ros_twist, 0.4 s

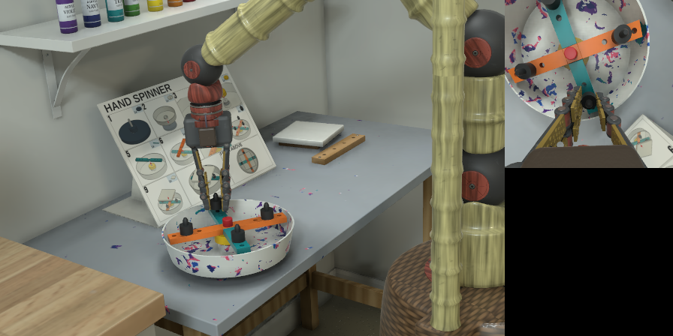R 511 204 96, -3 2 -100, 70 72 -1, 24. Base. Camera -615 1110 703, 70 -63 -35, -69 -72 -8

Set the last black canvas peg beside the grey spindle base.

twist: {linear: {x: 0.002, y: 0.000, z: -0.008}, angular: {x: -0.04, y: 0.06, z: -2.03}}
gripper: {position: 0.000}
cmd_vel: {linear: {x: 0.000, y: 0.000}, angular: {z: 0.000}}
